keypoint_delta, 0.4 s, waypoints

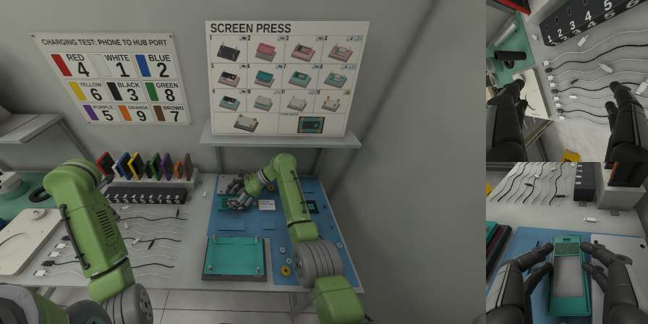R -45 601 437, -74 67 -8, -11 0 99, 39, tips 18 -27 146, 18 28 147, -18 33 148, -18 -33 148. L -489 515 319, -46 86 21, 81 51 -29, 126, tips 18 74 147, 18 -74 146, -18 -74 146, -18 74 147. Base. Camera 645, 0 68 74, 100 0 0

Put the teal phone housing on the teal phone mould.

R498459421492494501495494510t500500500i500500500m500485496r500515497 L500500500t500500500i500500500m500500500r500500500 B500500500
